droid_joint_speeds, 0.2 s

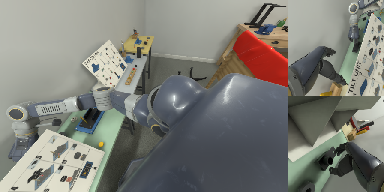R joints -6 71 -67 42 98 -74 -95, 534 136 94, 22 17 -96, -62 79 0, 52, tips 15 14 124, 23 80 125, 6 80 126, -10 40 66, -22 39 60. L joints 83 79 -44 110 92 -99 3, 387 346 324, 0 0 -100, -94 35 0, 96, tips 15 12 123, 21 -106 124, 4 -106 125, -13 -107 122, -28 -104 102. Torso joints 568. Base. Head -57 50. Camera 75 -63 625, 34 -54 -77, -84 -54 0

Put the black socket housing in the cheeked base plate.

[-0.04, -0.04, -0.14, -0.10, 0.11, 0.12, -0.11, 0.46, 0.000, 0.000, 0.000, 0.000, 0.000, 0.000, 0.000, 0.000, 0.000, 0.000, 0.000, 0.000, 0.000, 0.000, 0.000, 0.00, -0.01, 0.00, 0.00, -0.01, 0.00, 0.00, 0.00, 0.000, 0.000, 0.000, 0.000, 0.000, 0.000, 0.000, 0.000, 0.000, 0.000, 0.000, 0.000, 0.000, 0.000, 0.000, 0.002, 0.000, 0.000, 0.00, 0.00, 0.00]
